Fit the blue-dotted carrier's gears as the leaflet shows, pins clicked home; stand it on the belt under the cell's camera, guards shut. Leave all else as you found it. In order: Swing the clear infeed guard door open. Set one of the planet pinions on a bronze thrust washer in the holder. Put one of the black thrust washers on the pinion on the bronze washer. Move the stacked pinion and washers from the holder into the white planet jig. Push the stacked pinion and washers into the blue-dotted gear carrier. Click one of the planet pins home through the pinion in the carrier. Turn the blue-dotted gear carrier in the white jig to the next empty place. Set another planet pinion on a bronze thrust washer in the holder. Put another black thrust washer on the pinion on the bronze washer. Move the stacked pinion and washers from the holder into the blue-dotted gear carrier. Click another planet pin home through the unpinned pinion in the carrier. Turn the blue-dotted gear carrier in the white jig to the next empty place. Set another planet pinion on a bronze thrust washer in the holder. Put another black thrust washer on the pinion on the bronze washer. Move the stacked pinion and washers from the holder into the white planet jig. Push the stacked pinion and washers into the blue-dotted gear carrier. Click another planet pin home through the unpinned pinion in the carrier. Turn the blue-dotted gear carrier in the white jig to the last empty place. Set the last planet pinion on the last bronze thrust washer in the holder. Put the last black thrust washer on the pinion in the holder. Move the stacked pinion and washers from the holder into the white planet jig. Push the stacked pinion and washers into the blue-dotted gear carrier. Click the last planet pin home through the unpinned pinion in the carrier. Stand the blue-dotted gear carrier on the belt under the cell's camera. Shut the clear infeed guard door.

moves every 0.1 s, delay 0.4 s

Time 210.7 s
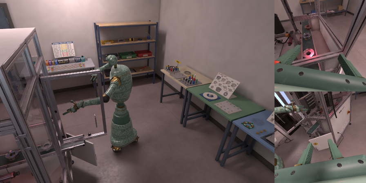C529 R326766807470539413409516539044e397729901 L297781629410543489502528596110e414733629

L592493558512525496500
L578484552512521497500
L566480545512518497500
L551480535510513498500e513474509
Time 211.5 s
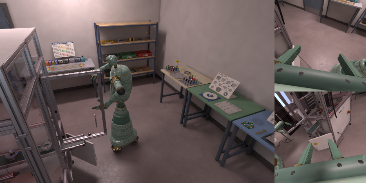C529 R326766807470539413409516539044e397729901 L374789676438547563574506567110e455709632

hold
hold
hold
B502501505
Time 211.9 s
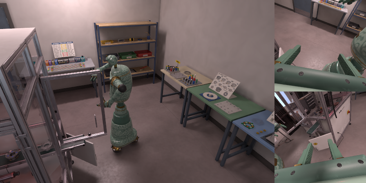C529 R326767807470539413409516539044e397729901 L384784683445542572579500561110e457704634

B506504515
B510508527
B515512539
B519515550
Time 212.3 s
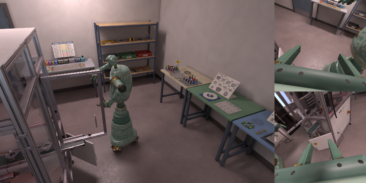C529 R326766807470539413409516539044e397729901 L384784683445542572580500561110e457704634

B522517559
B525520567
B528522572
L500500499 B529523576
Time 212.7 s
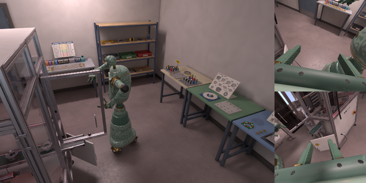C529 R319766792478539411406516530044e383729894 L388784674438542567573500568110e463704632

B529523577
B528523576
B527522573
B526521569
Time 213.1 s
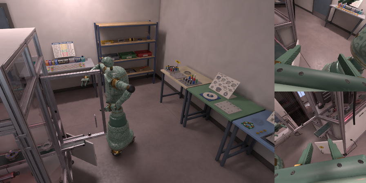C529 R306766757497539408402516510044e350729871 L398784656426542553558500582110e480704630

B524518561
B520515553
B516512542
B512509530
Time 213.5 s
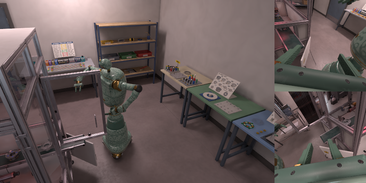C529 R301766717517539410402516488044e318729838 L413784639416542535538500592110e499704633

B507505517
hold
hold
hold
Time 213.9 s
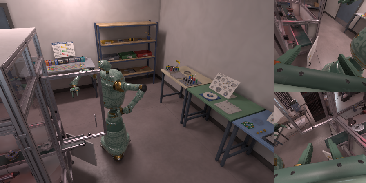C529 R303766691531539413405516474044e300729810 L425784630412542522524500597110e512704637

hold
hold
L512495482
L523489465
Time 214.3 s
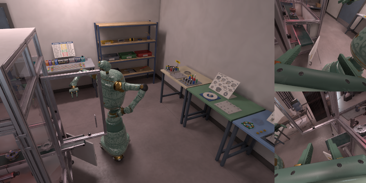C529 R303766688532539414405516472044e298729805 L426784629412542520522500597110e514704638

L528487458
L526488458
L521488459
L514488461500500501494
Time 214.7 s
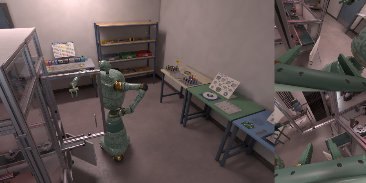C529 R303766688532539414405516472044e298729805 L430783624412542520523500597110e514703638

L504490463
L494491465500501502481
L484492469501502503500
L475492471501503504485
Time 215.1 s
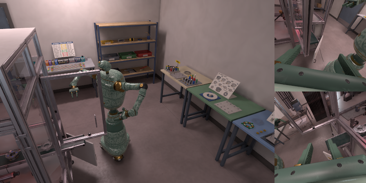C529 R303766688532539414405516472044e298729805 L440777606412542521523500597110e513701638

L465493474501503505500
L458494475501503505486
L455494476501503505500
L454494476501503505486
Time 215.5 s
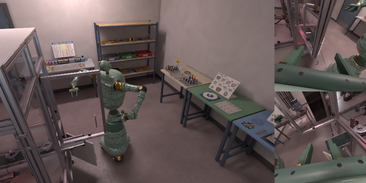C529 R303766688532539414405516472044e298729805 L437774592411539524526499597076e511707631

L454495476501503505500
L457495478501503504500
L472496487500502502500
L490498496
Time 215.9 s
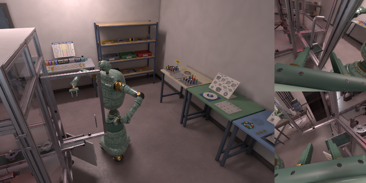C529 R303766688532539414405516472044e298729805 L419771581410532530531499595048e504720621

hold
hold
hold
hold
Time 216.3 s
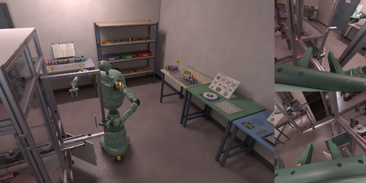C529 R303767687532539414405516472044e298729805 L405769573410528534535499594046e493734612

L500500500
L501501500
hold
hold
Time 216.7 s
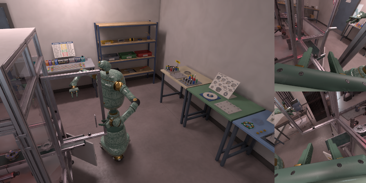C529 R303766688532539414405516472044e298729805 L405769573410528534535500594046e493734612

hold
L487506509500500501496
L474512516
L471512516500500500497
L476509512
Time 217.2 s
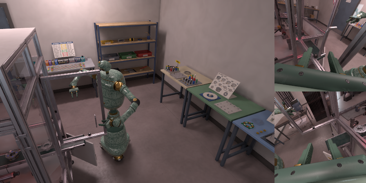C529 R303766688532539414405516472044e298729805 L405770573410528534535500594046e493734612

L481507509
L485505507
L491502504
hold
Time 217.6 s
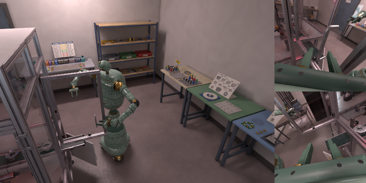C529 R303767688532539414405516472044e298729805 L396774578410527534535500594040e491737611

hold
L501499500500500500496
hold
L500500500500500500496
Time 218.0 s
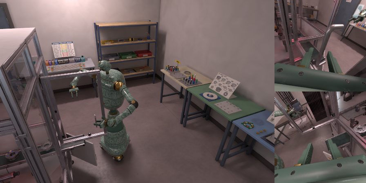C529 R303766688532539414405516472044e298729805 L390776581410527534535500594040e488739610

hold
L500499500500500500496
hold
L501500501500500500496
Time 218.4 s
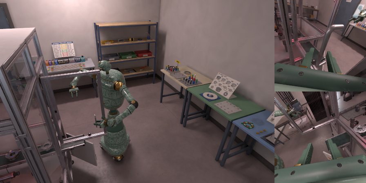C529 R303766688532539414405516472044e298729805 L390776581410528534535500594036e489739610

L501500501
L500500500500500500496
hold
L500499500500500500496
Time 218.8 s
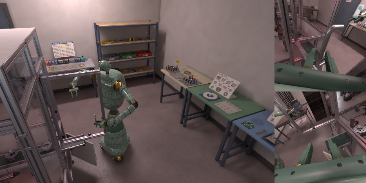C529 R303766688532539414405516472044e298729805 L390776581410528534535500594028e488739610

hold
L500500500500500500496
hold
L500500500500500500497
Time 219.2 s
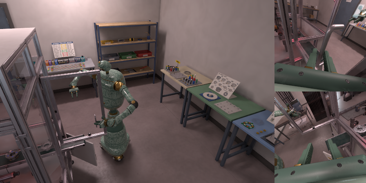C529 R303766688532539414405516472044e298729805 L390776581410528534535500594020e488739610

hold
L498500504
L492500521500498500500
L484500541501497500500
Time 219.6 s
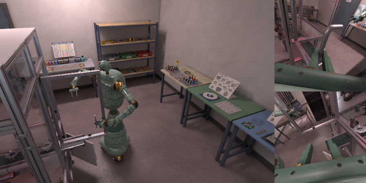C529 R303766688532539414405516472044e298729805 L390776581410527534535500594012e488739610

L478500551501497500500
L475500550501498500500
L472499547501498500497
L470499544501498500500
L467500543501498500500
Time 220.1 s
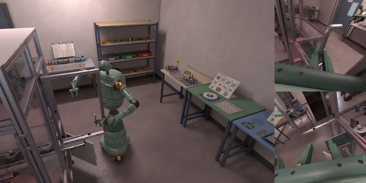C529 R304766687532539414405516472044e298729805 L387776589409527531532501595012e492738612

L464500541501498500500
L462499538501497500500
L461498536501497501500
L459498533501498501500e445481475
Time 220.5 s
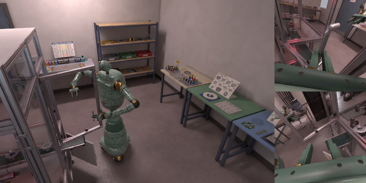C529 R303766688532539414405516472044e298729805 L374776609408528527528501596012e491739612

L456498531501498500500e438482479
L454498528500497500500
L453499525500498500500
L451499522500498500500
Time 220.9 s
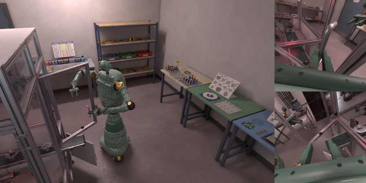C529 R303766688532539414405516472044e298729805 L358777626407528522523501597012e477739605

L450499518500497500500
L448499515500497501500
L447499512500497501500
L448500508500497500500
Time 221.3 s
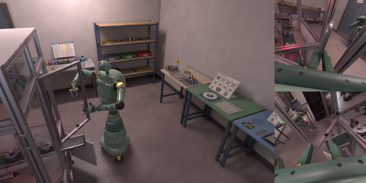C529 R303766688532539414405516472044e298729805 L338777638406528519520500598012e450734598

L447500505500497500500
L446500501500497500500
L446500498500497500500
L448500494500496501500
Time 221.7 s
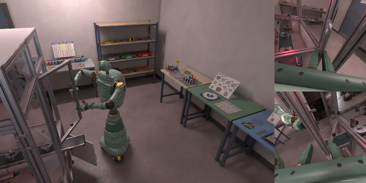C529 R303766688532539414405516472044e298729805 L316777645405528515516500599012e425734602

L451500491500496501500
L462500491
L473500492500498500500
L482500492500498500500
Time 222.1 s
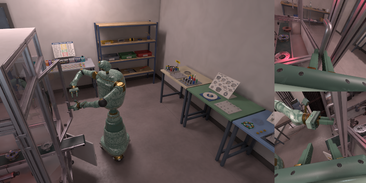C529 R303766688532539414405516472044e298729805 L292777647405528512512500599012e405734612

L485500493
L488500493
L491500494500499500500
L492500494
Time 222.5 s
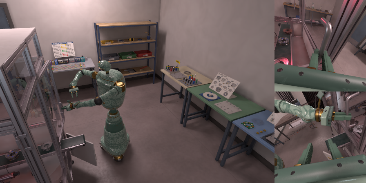C529 R303767688532539414405516472044e298729805 L275777644404528508508500600012e393736622

L493500494500499500500
L497500496
L501500497
hold
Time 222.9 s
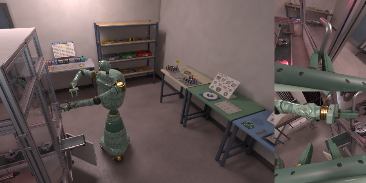C529 R303766688532539414405516472044e298729805 L269777643404528507507500600012e389738627

hold
L502500497500499500500
L500500497
L500500497
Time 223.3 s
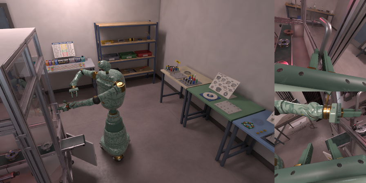C529 R303767688532539414405516472044e298729805 L266777642404528506507500600012e387738630

hold
hold
hold
L501500497
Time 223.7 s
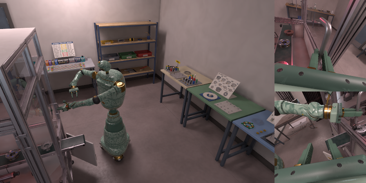C529 R303767688532539414405516472044e298729805 L265777641404528506506500600012e386739631

L499500496
hold
hold
hold
L500500497500499500528
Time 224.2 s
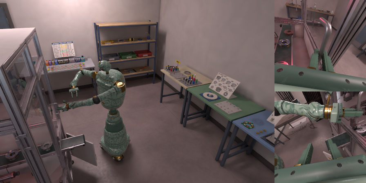C529 R303767688532539414405516472044e298729805 L265777641404528506506500600012e386739631

hold
hold
hold
L511496500
